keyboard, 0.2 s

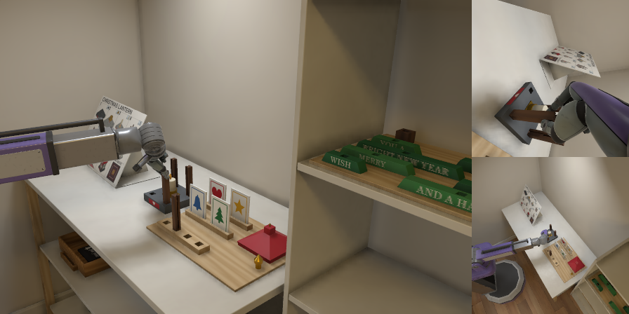R -230 559 1330, 43 84 33, -62 0 78, 0, tips 15 35 122, 16 61 122, 7 33 70, -8 29 64, -17 31 56. Base. Camera 1494, 0 35 94, 100 -1 0

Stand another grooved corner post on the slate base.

> f6 thumb 0 -4 3 index -1 4 3
